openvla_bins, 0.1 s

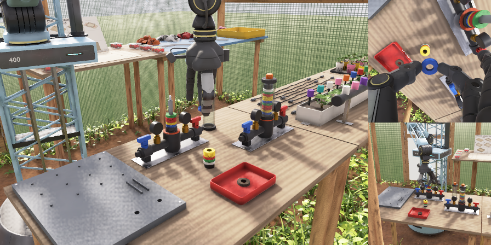R 57 -50 889, 2 93 37, -10 -37 92, 27, tips 0 -26 175, 30 96 176, 0 24 177, -30 103 174. Camera 459, -2 -93 -37

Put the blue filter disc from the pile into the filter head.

120 118 132 128 110 121 21 128 128 128 128 128 128 128 128 128 128 128 128
